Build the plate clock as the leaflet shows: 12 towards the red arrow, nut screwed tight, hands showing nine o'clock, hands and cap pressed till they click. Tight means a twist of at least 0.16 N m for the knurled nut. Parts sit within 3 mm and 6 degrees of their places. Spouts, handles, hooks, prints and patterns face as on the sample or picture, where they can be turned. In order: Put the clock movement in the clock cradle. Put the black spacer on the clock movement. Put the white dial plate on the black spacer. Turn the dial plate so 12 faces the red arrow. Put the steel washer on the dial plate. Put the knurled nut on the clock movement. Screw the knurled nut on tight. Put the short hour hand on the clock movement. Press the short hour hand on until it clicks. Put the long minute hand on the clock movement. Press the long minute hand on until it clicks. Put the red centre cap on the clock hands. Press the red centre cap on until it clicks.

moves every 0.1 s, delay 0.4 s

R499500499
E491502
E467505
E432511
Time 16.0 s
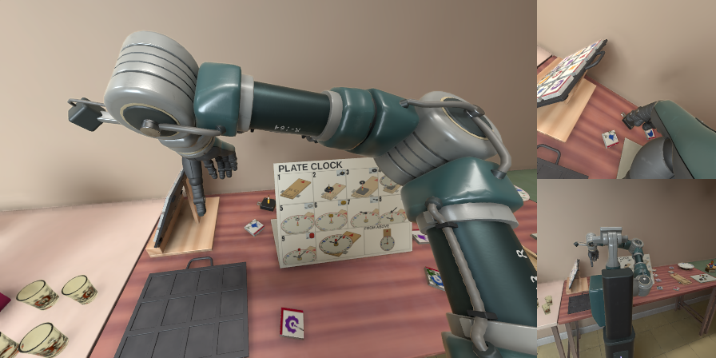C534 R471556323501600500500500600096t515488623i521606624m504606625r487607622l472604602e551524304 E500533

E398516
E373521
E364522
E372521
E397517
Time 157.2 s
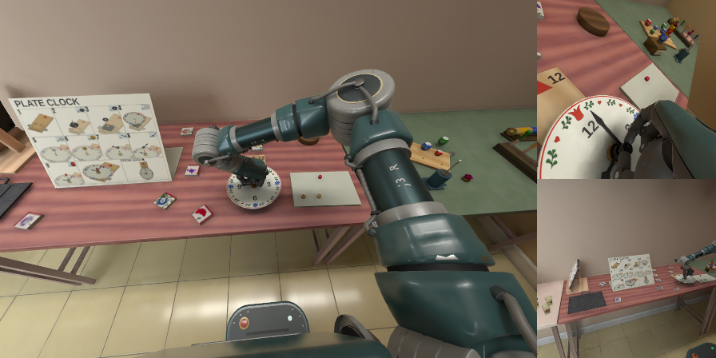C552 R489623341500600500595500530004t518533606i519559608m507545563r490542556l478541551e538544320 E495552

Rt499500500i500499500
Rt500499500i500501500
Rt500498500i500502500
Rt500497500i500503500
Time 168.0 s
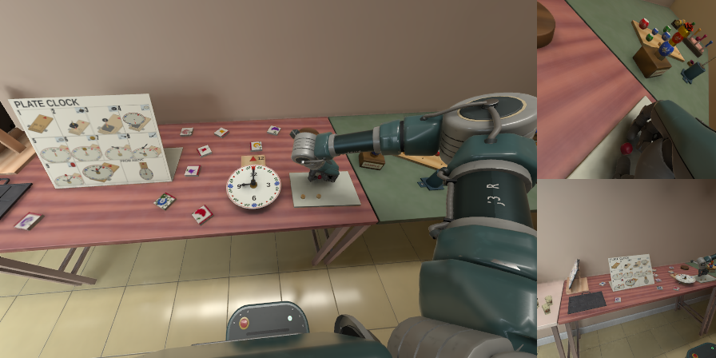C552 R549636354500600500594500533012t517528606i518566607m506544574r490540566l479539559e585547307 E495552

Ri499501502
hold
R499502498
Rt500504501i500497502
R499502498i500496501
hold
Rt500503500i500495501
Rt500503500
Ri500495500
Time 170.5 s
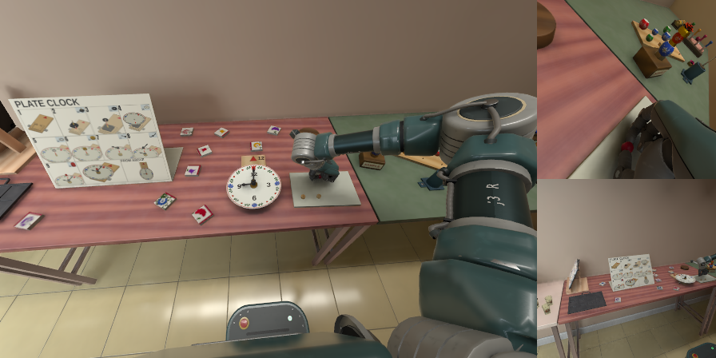C552 R549635354500600500594500533002t518534605i518560607m507544569r490540561l479540555e585546307 E495552

R499498499i501496499m500501498l500501498
hold
Rm500501498r499501499
R499498499
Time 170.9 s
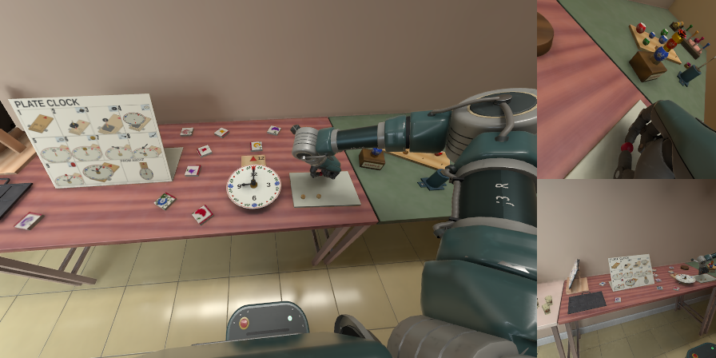C552 R549630354500600500594500533002t518534606i518559607m507544565r490541558l479540553e586544306 E495552

R496487498
R492474497r500502499
R483462495503500500500
R474458493506500500500
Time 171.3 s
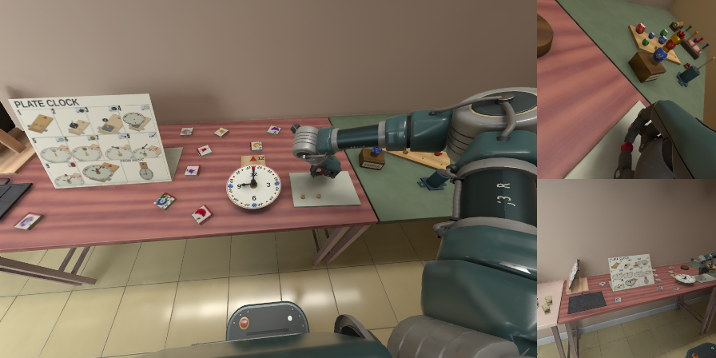C552 R549630354500600500594500533002t517535606i519559608m507545563r490542557l478541551e586544306 E495552

R463461489510500500500
R456468487514500501500
R450479485515500503500e472489512
R447488486512500504500
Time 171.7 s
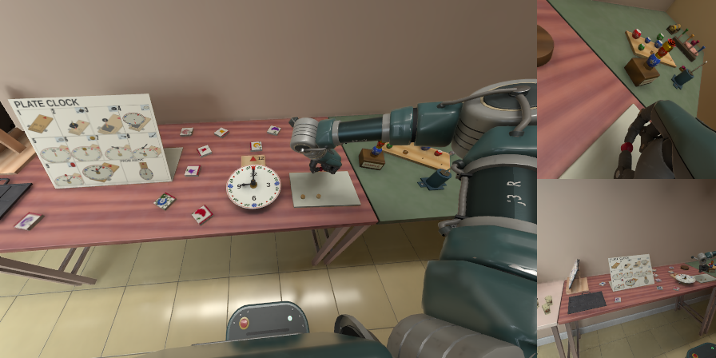C552 R544620353500600502594499533002t517535606i519559608m507545562r490543556l478541551e585538305 E495552

R445495487504500503500
R444499488496500502500
R444502488489500500500e446493514
R444504489485500498500e440495512
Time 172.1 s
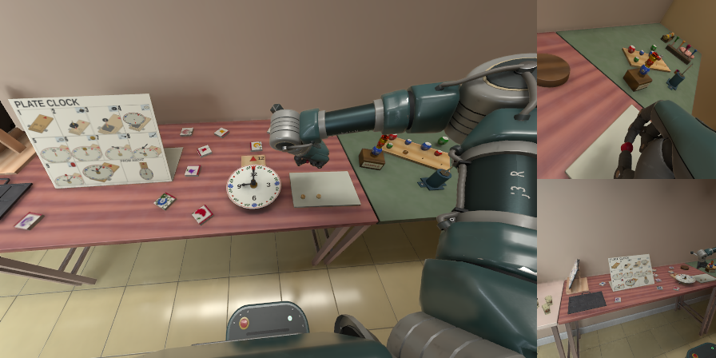C552 R527608349497598521594496533002t517535606i519559608m507545562r490543556l478541551e575533310 E495552

R446509490486500496500e442503510
R452515490488500497500
R466519493493500498500
R481519495
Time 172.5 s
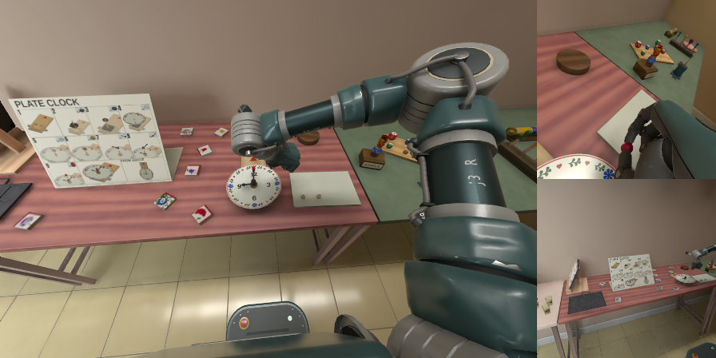C552 R505608345496599514594499533002t517535606i519559608m507545562r490543556l478541551e554531316 E495552

R492513497
hold
hold
hold
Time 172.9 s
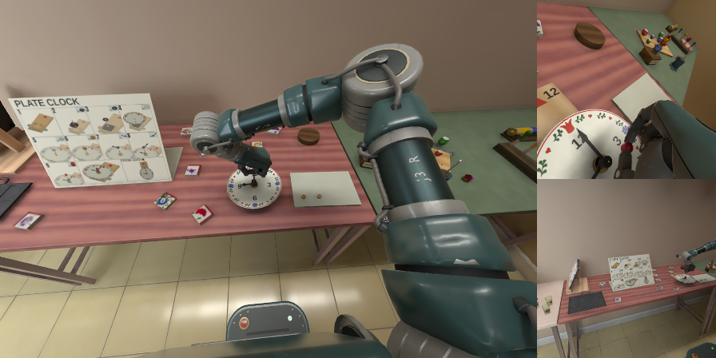C552 R489614341501600500595500533002t517535606i519559608m507545562r490543556l478541551e539537318 E495552

R501506500t501504499i500495497
R501513500
R501514499
R500509499
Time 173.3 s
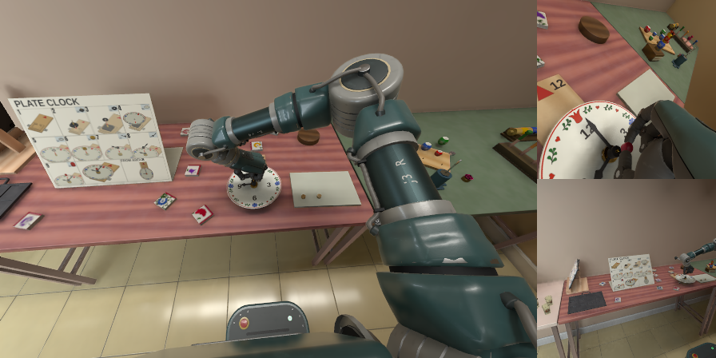C552 R488616341500600500594500533002t517535606i519559608m507545562r490543556l478541551e538538318 E495552

R500506499
R499505499
R499503499
hold
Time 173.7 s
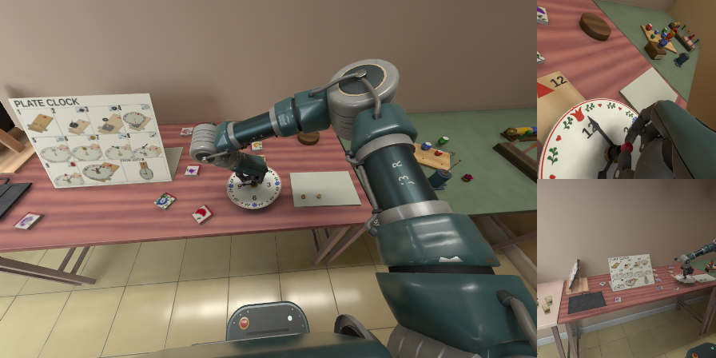C552 R488620341500600500594500533002t518534606i518559607m507545562r490543556l478541551e538540319 E495552

hold
Rt500502499i500498499
Rt500501500i500499500
Rt500499500i500501500
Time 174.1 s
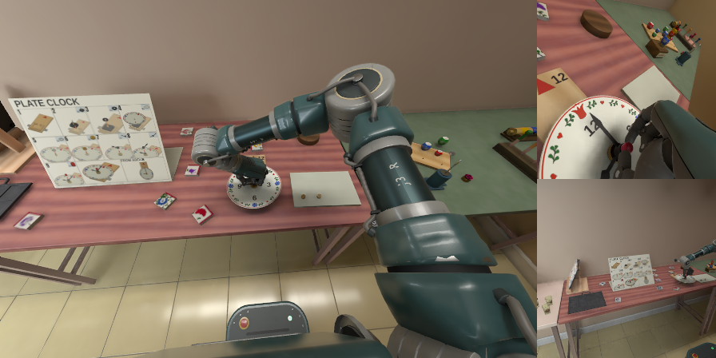C552 R488622341500600500594500533002t518534606i518559607m507545562r490543556l478541551e537541319 E495552

Rt500498500i500502500
Rt500497500i500503500
Rt500497500i499503500
Ri499503500m500499502r500499501l500499501
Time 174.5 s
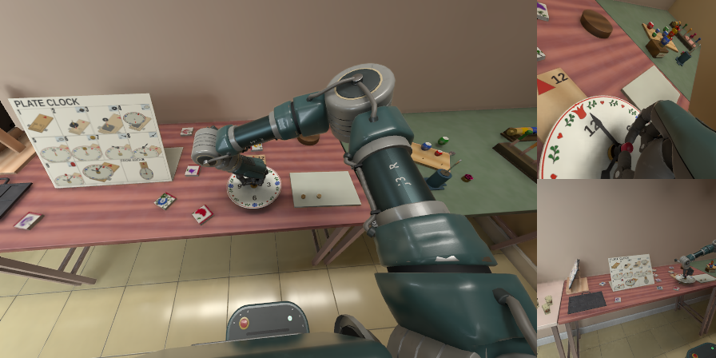C552 R488622341500600500594500533004t518533607i518559608m507545562r490543556l478541551e537541319 E495552

Rm500499506r500500503l501498503
R499498498t500499500m500500507r500499504l500498505
R499494499i500501500m500500506r500497505
R499491499m500500506r500498506
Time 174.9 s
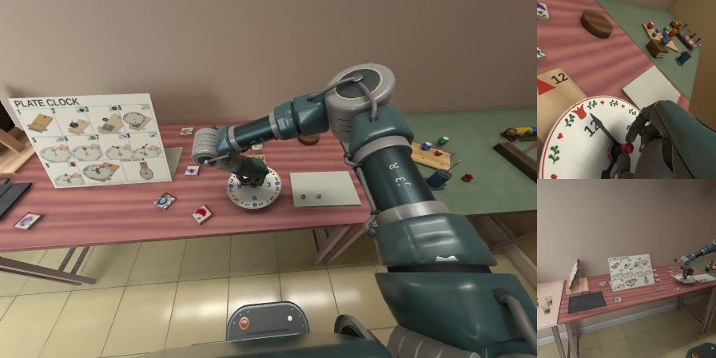C552 R488622341500600500594500533008t518530607i518563607m507545563r490543556l478541551e537541319 E495552

R499490499r500500504l500501503
R499493499m500500503r500501503
Rr500500502l501500502
Rm500500501l501500501
